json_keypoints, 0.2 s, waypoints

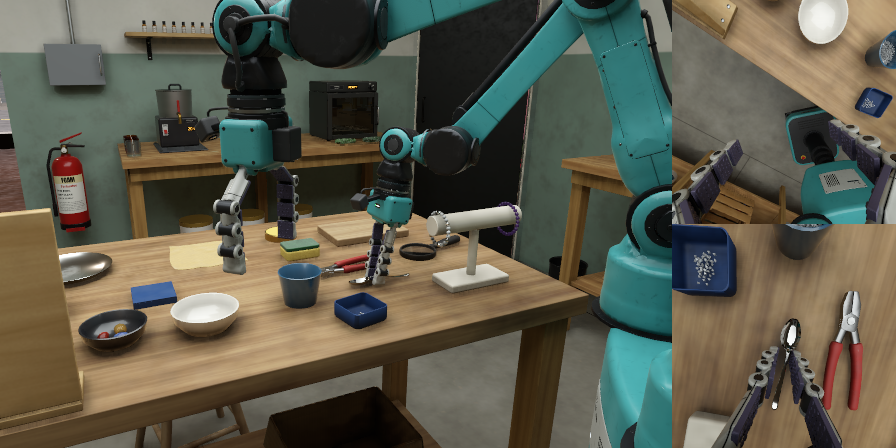R 501 -227 901, 13 13 -98, 72 -70 0, 18. L 525 177 1079, 0 0 -100, 0 -100 0, 116. Camera 236 688 1295, 34 -89 -29, -93 -36 0
{"right": {"points": [485.6, -242.8, 1019.0, 487.4, -213.5, 901.1, 514.8, -240.0, 901.1]}, "left": {"points": [525.3, 177.1, 1198.5, 525.1, 109.2, 1078.5, 525.2, 245.2, 1078.6]}}

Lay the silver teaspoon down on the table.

{"right": {"points": [485.6, -243.5, 1036.3, 486.0, -212.8, 918.4, 516.2, -242.0, 918.5]}, "left": {"points": [525.4, 177.2, 1198.9, 525.2, 109.2, 1078.9, 525.3, 245.2, 1078.9]}}
